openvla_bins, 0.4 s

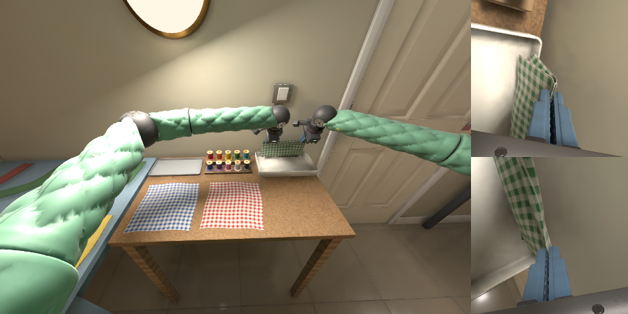R 351 -87 821, -2 36 93, -3 -93 36, 2. L 168 -84 817, -2 37 93, -3 -93 37, 2. Base. Camera 531, 0 -81 -58

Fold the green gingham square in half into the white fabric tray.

128 130 130 128 128 128 6 128 130 130 128 128 128 0 128 128 128
